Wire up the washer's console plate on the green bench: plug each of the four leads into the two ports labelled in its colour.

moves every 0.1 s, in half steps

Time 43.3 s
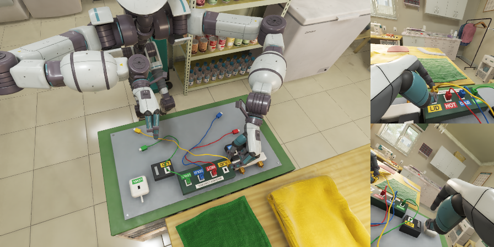C558 R475663347507584446521446419014t521534653i523582655m509554593e352621372 L554683323441573466462511592004t522459653i525425655m509444579e611638476

R446542565505524549500e567456486 L506542474521502539500
R446550565509522551500e574464485 L504530491513500524500
R450558562514520554500e576474481 L501514498
R452566557518516553500e575478483
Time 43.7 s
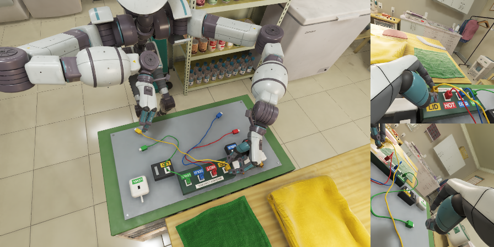C558 R462674360470583453526459412014t521534653i523582655m509554593e365614369 L554688321431567472461498592004t522459653i525425655m509444579e610647472

R458574549522514551500e579470489 L498504499
R468578538525510550500e583468494
R481576526527508549500e583470494
R491564513534504545500e578462505 L502502501
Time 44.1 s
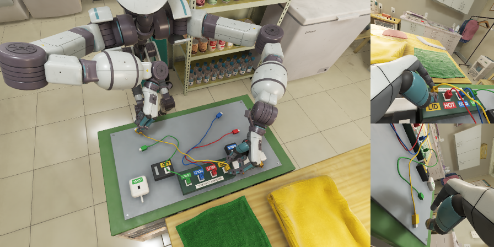C558 R455690368440574469530485406014t521534653i523582655m509554593e381608368 L554689321431567472461498592004t522459653i525425655m509444579e610647472

R498544504531502537500e558472504
R502520501519502520500e529490501
hold
hold
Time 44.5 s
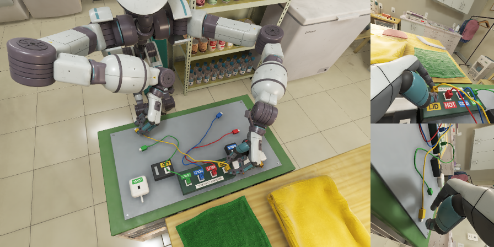C558 R454694368430568478530500405014t521534653i523582655m509554593e389604368 L554689321431567472461498592004t522459653i525425655m509444579e610647472

hold
hold
hold
L499500502
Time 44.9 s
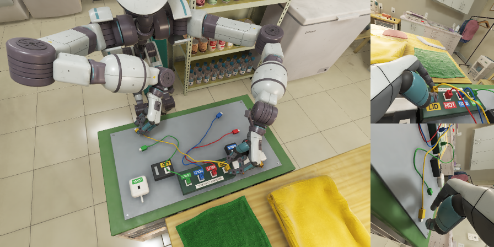C558 R455694369430568478531500405014t521534653i523582655m509554593e389604368 L554689321431567472461498592004t522459653i524425655m509444579e610647472

R501502498 L499498506
hold
hold
hold
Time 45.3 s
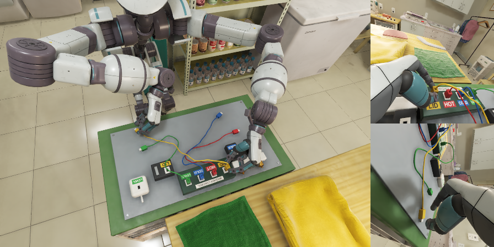C558 R455694368430568478530500405014t521534653i523582655m509554593e389604368 L554688322431567472461499592004t522459653i524425655m509444579e610647473

R501500498500516500500 L500504500499502502500
R501500494500530500500e532488502 L500506500497502501500
R502500492500538500500e542472509 L502508501
R502498492499538502500e539478508 L502504501
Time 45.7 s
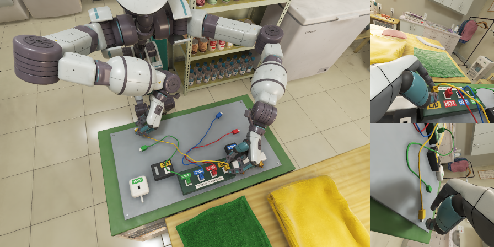C558 R455694368427568493509500400014t521534653i523582655m509554593e394602369 L554690322430566472462499592004t522459653i525425655m509444579e610648473

R501500494500538500500e537476511 L500506500
R500500491500538500500e532476511 L498506499
R500498491500538500500e523494502 L500506500
R499500493500538500500e515506496 L502508501
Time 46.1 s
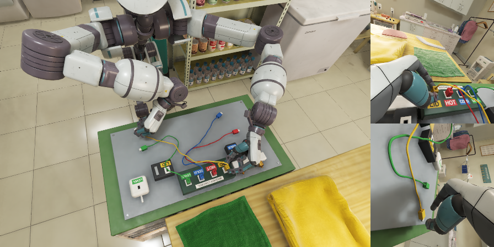C558 R455694367428568514481500402014t521534653i523582655m509554593e401599370 L554690322430566472462500592004t523459653i525425655m509444579e610648473

R499500493500538500500e516502499
R497500492500538500500e516496503
R497500492500538500500e515492505
R499500493500534500500
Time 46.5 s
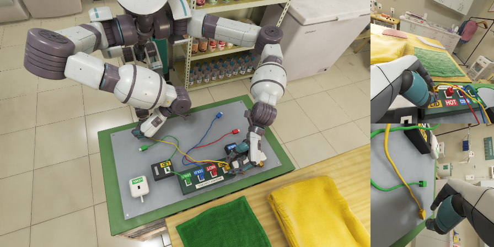C558 R454694367435568534454500411014t521534653i523582655m509554593e404598371 L554691322430566472462500592004t523459653i525425655m509444579e610649473

R500500496499520502500e510494503 L498504499
hold
hold
R500500500500500500500
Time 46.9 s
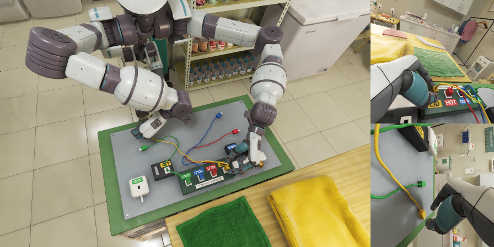C558 R454694367437568537449500414014t521534653i523582655m509554593e405598371 L554691322430566472462500592004t523459653i525425655m509444579e610648473

hold
Lt502486496i501513495
L500510500501500498500t503478493i503522492m500500501
L498516499t504474491i504525490
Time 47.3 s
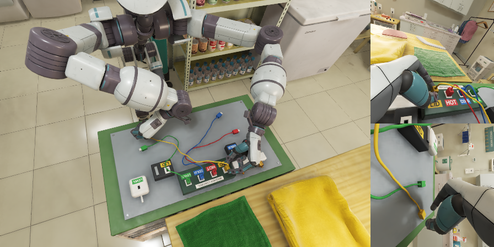C558 R454694367437568538449500414014t521534653i523582655m509554593e405598371 L554691322431566471462500592003t523458653i524425654m509445579e610648473

L498522499502500496500t503473490i504525490
R501500498 L498526499
L498530499504500495500m500500499
L498536499504500495500
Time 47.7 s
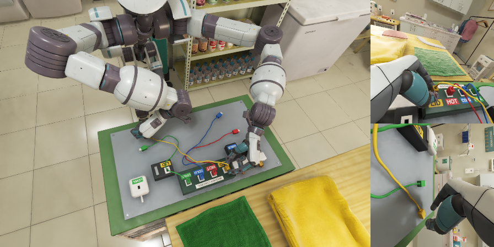C558 R454693367437568537449500414014t521534653i523582655m509554593e405598371 L554692322432568472462501592002t524457653i524425654m509445579e610649472

L496540498t501474490i505526490
L496546498504500497500
L500546500
L497548496
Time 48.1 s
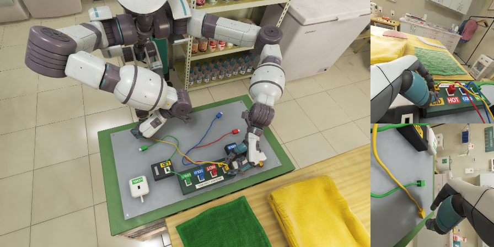C558 R454693367437568537449500414014t521534653i523582655m509554593e405598371 L554694322433568471462502592002t527457653i528425655m509445579e610649472

L497548496
hold
hold
R503512495500502500500t500503500i500497500 L497522496t499487496i500514496
R502522496500504500500m500500499 L498500499504500500500t499500500i500501500e499488497
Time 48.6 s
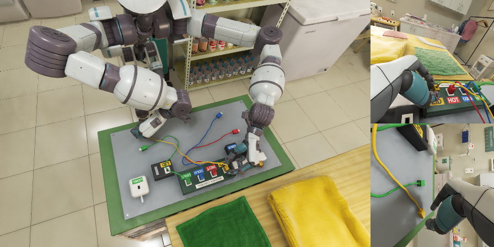C558 R454694367437568538448500414013t521534653i523582655m509554593e405598371 L554694322433568471462502592002t527457653i528425655m509445579e610649472

R502528496t500501500i500499500m499500500 L497498496t500501500i500500499
R501526498t500501500i500499500m499500500 Li500499500
R500522500t501505499i501495499m500500499 L497498501t501499499
R499518502t500501500i500499500m501500500 Lt501500499i500499500
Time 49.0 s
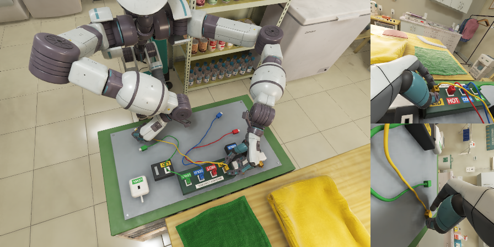C558 R455699367438568539447500415009t521537653i523579655m508554592e406602369 L554693322433568472462500592006t526460653i528423655m509445579e610648472

R500510500t500502500i500498500 Lt501503500i500496500
Rt500498501i500502501m500500501
Li500497500
Rt500499500i500503500 Lt498503500i498499500m500501506
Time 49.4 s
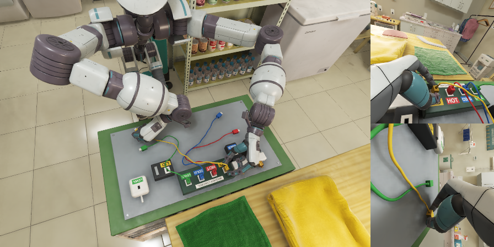C558 R455700367438568539447500415008t521537653i524577655m509554593e407602369 L554693322433568472462500592010t527462653i528419655m509445579e610648472

Lt496503500i497499500m500500507
Lt495503500i496499500m500500507
Rt500501500 Lm500500508
Rt500505500i500498501
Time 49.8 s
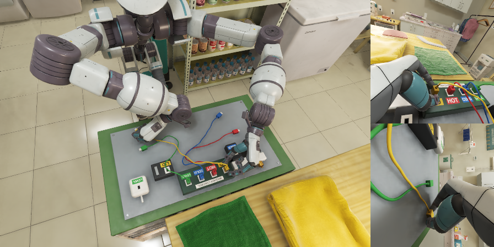C558 R455700367438568539447500415008t521537653i524578654m509554593e407602369 L554693322433569472462500592013t523465653i524418655m509445587e610648472

Li499500500m500500505
Rt500505500i500497501
Rt500501499i500498499 Lt499500500m500500502
Rt501505498i501494498m500500498
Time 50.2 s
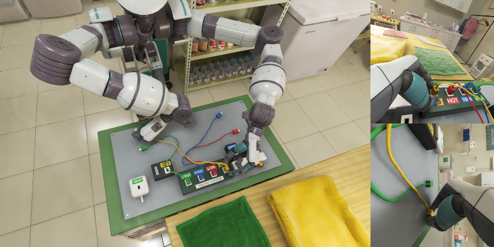C558 R455700367438568538447500415005t521540654i523577655m508554593e407602369 L554693322433568472462500592014t522466653i523418655m509445592e610648472

Rt501510497i502490497m500499496
Rt501511497i502488497
Rm500500496
Rm500500496
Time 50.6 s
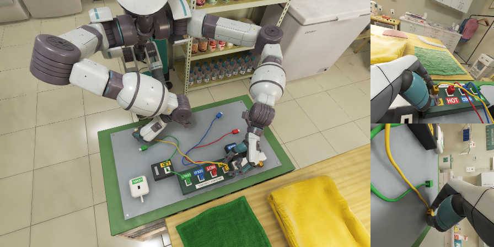C558 R454700367438568538447499415003t521542653i524576655m509554589e407602369 L554693322433569472462500592014t522466653i523418655m509446593e610648472

Rt501510497i502488496m500500496 Lt499500501
Rm500500496
Lt499501501
Rm500500496
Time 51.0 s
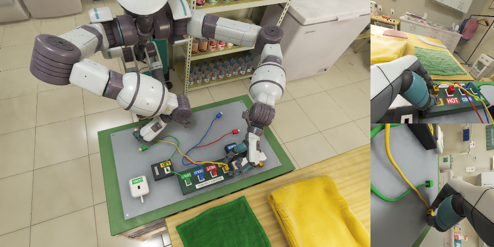C558 R454700367438568538447499415003t521542652i524576655m509554584e407602369 L554693322433568472462500592013t522465654i523418655m509446593e610648472

R501490503491498496500 L502492501
R501474503477494493500m500500496 L507480504t499501500
R504454497463490489500t501509498i501490497m500501497 L510462512498500499500
R505444494456486485500t501505499i501494498e488436534 L513452520
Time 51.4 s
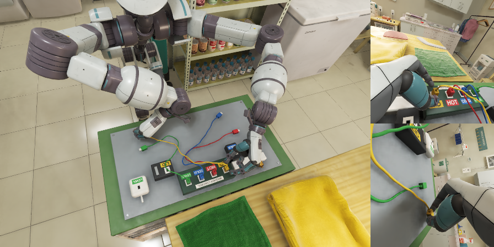C558 R455696366440576525450489414003t521542653i524576655m509555580e405596372 L555689323433569472462501592014t521466654i523418655m509446593e611647474

R508442484452482483500t501504499i501495499m500501500 L512448526495498488500
R510446476453478482500m500500501 L509448531487496476500
R511456468458472482500t501506499m500500502 L504454538483494467500
R511460463460468481500i501493498m500500501 L501460543484494463500
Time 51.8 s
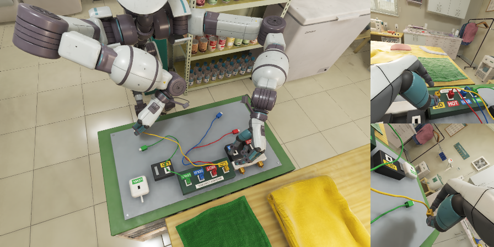C558 R457686361448585493459468414004t521541653i524576655m509555580e401585379 L558680328442574466460511591014t521466654i523418655m509446593e613640482

R513466460465466481500t502508498i501492498m500501500e450494507 L499466548486492464500t501500499e508474546
R515472456468462480500t502509497i501491497m500501499e427528486 L497470552489490463500
R515478452475458479500t502510497i501490497e399554475 L493476555489486463500
R512482448482454478500t502511497i502489497m500500499e375568477 L489480555491484464500
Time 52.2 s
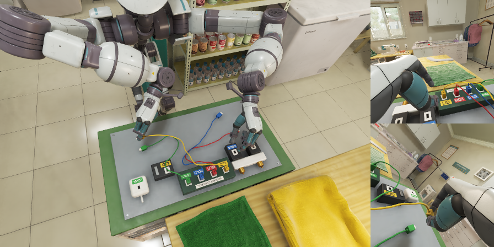C558 R462678349471586457478451416004t522541653i524575655m509556580e386589377 L558672340469583453460533585014t522466653i523418655m509446593e615636492

R511486445490452475500e357586483 L490488557493482463500
R514486444498452472500e343600494 L490492557495480464500
R513490442507454472500i501489497e342616505 L487498558499478466500
R513494437514456471500e350624516 L485500557501476467500
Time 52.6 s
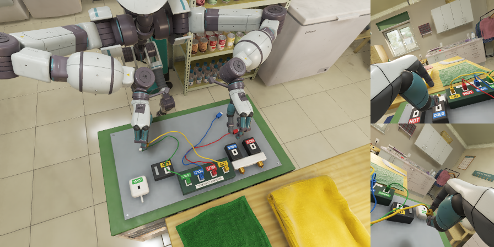C558 R467675337502587452498452413004t522542653i524575655m509556579e356608375 L557670352498585447458548577014t522466653i523418655m509446593e615635496

R515500434520458468500e371626522 L486504556504474469500
R514504431524462465500e396604527 L487510554508472470500
R515510432528466465500 L488514552513470473500
R516516435531470464500 L488516552516470477500
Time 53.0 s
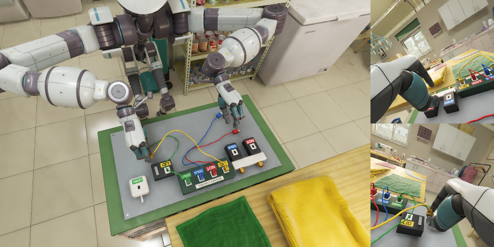C558 R472675324533590472514466407004t522541653i524575655m509556579e335628380 L555670364526584452454555570014t522466653i523418655m509446593e613631489

R517528442535474464500 L486520551521470479500
R518540449538478463500e482536505 L487522549526468479500
R512542461540482464500e490528502 L486526547529470481500e464464423
R507538477542488465500e490526502 L487528545532472484500
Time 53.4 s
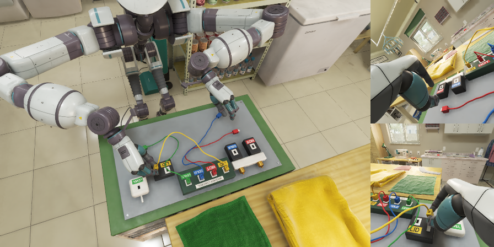C558 R477682316556583503524488404004t522541653i524575655m509556579e332635381 L554674376546584472447551567014t522466653i523418655m509446593e608625476

R514526494529494476500 L488530543535474488500
R530520508512498488500 L488534543537476492500e460472436
R538512514t502510497i501491497 L491540538539478492500e454442444
R536512513t502506498i501494498m500500499 L492542534541480493500e445426449
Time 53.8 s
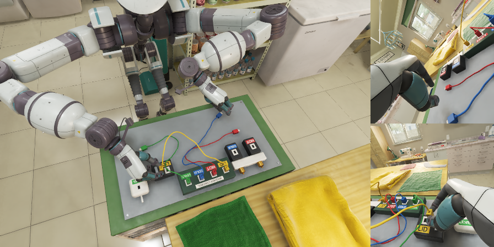C558 R483685317565575516526498403004t522541653i524575655m509556579e334637378 L552681386554584500439539569014t522466653i523418655m509446593e600618464

R526510510500500500500t501505499i500496499m500500501 L490542529542482496500e446438451
R517506506 L490542520541484498500e452458452
R510502503m500499502 L495542511543488499500e462478455
R508502502t501505499 L498538504542490501500e469494458
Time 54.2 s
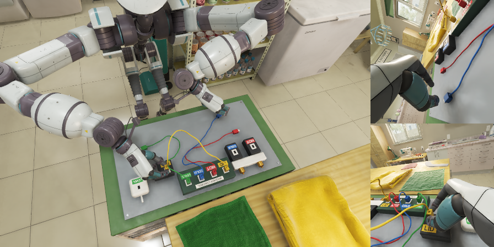C558 R486687318565575516526498403004t522541653i524576655m509556580e337638376 L550689392555579526432523570014t522466653i523418655m509446593e590608454

L498530499540492504500e476504464
L499524497539494506500e476508466
L499514497527496504500e485502480
hold
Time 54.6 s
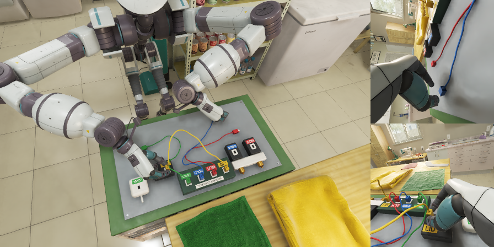C558 R487687319565575516526498403004t522541653i524576655m509555580e337638376 L550694393551569552428500570014t522466653i523418655m509446593e586609447

hold
hold
hold
hold
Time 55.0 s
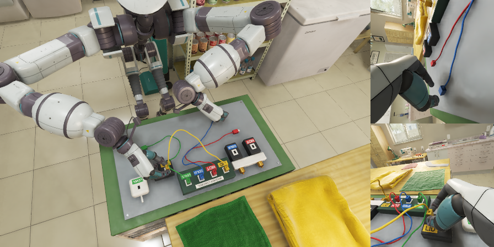C558 R487687319565575516526498403004t522541653i524576655m509555580e337638376 L550694393550569552428500570014t522466653i523418655m509446593e586609447

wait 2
R499500502
hold
R498500499
hold
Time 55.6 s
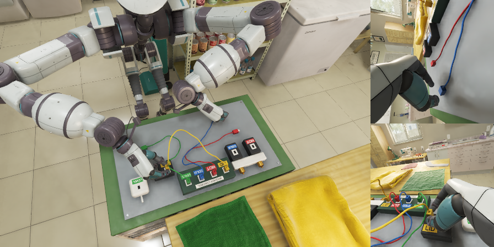C558 R487687319565575516526498403004t522541653i524576655m509555580e337638376 L550694393550569552428500570014t522466653i523418655m509446593e586609447

hold
R500502500499496497500 L500508500501500498500i500501500e494496495
R499506497498492495500 L500518500t500497500i500503500e488488492
R497508496500494496500 L500526500t500498500m500500499e487492489
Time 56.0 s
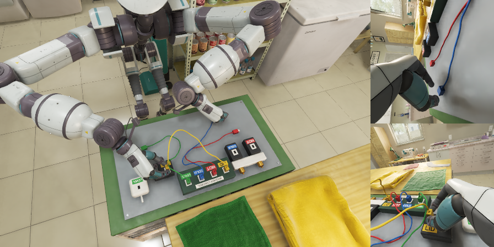C558 R487687319566574517529497404004t522541653i524576655m509555580e337638377 L550696393551568552428500570013t522466653i523419655m509446593e584608446

R499506497 L500526500t500494499i501506498m500500497e489494490
R500506500 L502524501t499499500i500501500m499500500e493498492
R502506501 L500516500i500501500
R500508500 L500510500t500497499i500504499m500500499
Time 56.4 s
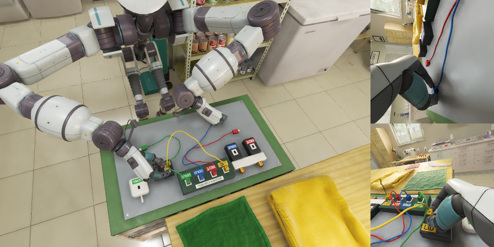C558 R487689318566573518529497404004t522541653i524576655m509555580e337639377 L550701393551568553428500569009t521463653i524422654m508446592e583607444

R500508500 Lt501492498i501510497m500500496
Ri501494498m500500501 Lt501492498
Rt500507498i501493498m500501500 Lt501495499i501505499m500500496
Rt500508498i501492498m500501499 Lt500497500i500504500m500500496
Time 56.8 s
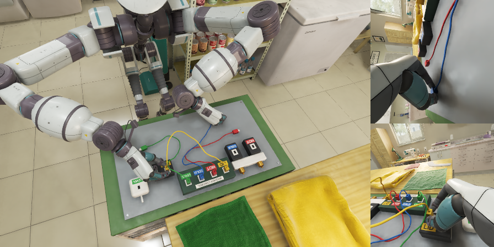C558 R487689318566573518529497404004t522541653i524575655m509555581e337639377 L550701393551568552428500570005t522460652i524425654m508445588e583608444

Rt500509498i501491498 Lm500500496
Rt500510497i501490497m500500499 Lt501495499i501505499m500500496
Rt501511497i502489497m500500499 Lt501495499i501504499m500500496
R500506500t501514496i502486495
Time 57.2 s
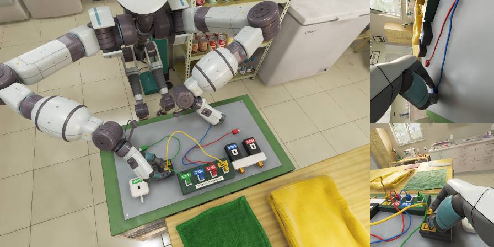C558 R487689318566573518529497404004t522541653i524575655m509556579e337639376 L550701393551568552428500570005t522461652i524426654m508445583e583608444

R500510500t502523492i504478491m500500501 Lt501488497i502511497
R502516501499500502500t502527490i504474489m500500501 Lt502481494i503518493
R502520501500500504500m500500499 Lt502480494i503520493m500499499
R503524499500500504500m500500499 Lt502482494m500499498
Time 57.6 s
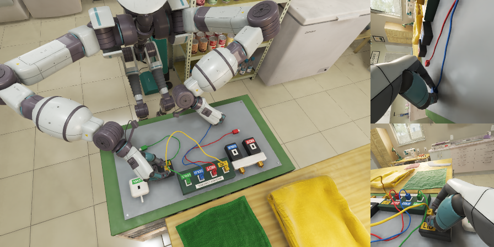C558 R487690318566573517529496405003t522542653i524574654m509556580e337640376 L550701393551568552428500570003t521459652i524426654m509445581e583608444

R503528499499500506500i505475490 Lt502485496i503516495m500499498
R502532501 Lt501491498i501510497m500500498
R503538499 Lt501494499i501507498
R504542500502500505500 Li501506498
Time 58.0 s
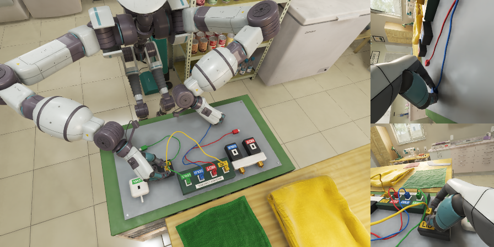C558 R486692318565574517530496405002t526543653i527575655m509556579e337640376 L550701393551568552428500570005t521460653i524426654m509444579e583608444

R506546501 Lt501494498
R506550501 Li500505499
R507550499 Lt501495499i500505499
Lt502494499
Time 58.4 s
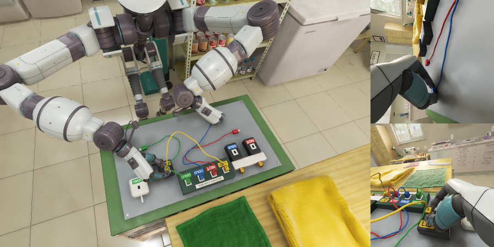C558 R486692319564575517530496405002t528544652i528576655m509556579e337640376 L550701393551568552428501570005t521460652i524425655m509444579e583608444

Li501507498
hold
hold
Lt500494499i501506499
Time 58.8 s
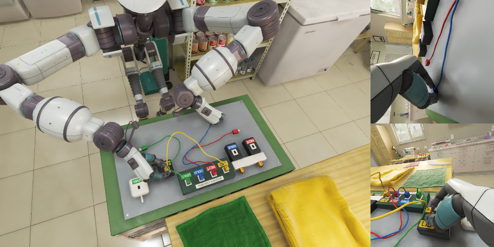C558 R486692318564575517530496405002t528544652i528576655m509556579e337640376 L550701393551568552428501570005t522460653i524426655m509445579e583608444

L504506493t500495499m500500501
L505508489i501505499
L505508489t501496499m500500502
Li500504499m500500502
